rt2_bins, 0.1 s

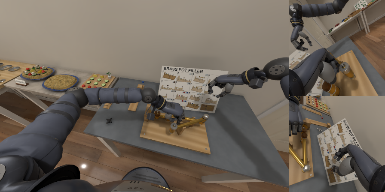R 542 -302 241, 0 0 -100, 70 71 0, 22, tips 15 29 124, 23 66 126, 7 65 125, -10 40 66, -22 39 60. L 395 -120 143, -10 -33 -94, -2 94 -33, 0, tips 21 -44 80, 17 -49 125, 6 -44 74, -10 -40 66, -22 -39 60. Base. Camera 131 10 610, 67 11 -74, 16 -99 0

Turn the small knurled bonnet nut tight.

0 128 128 128 128 128 128 197 128 128 128 128 128 128 128 128 128 128 128 128 128 128 128 123 133 128 128 128 128 255 128 128 128 128 129 128 128 128 128 128 128 128 128 128 128 128 128 128
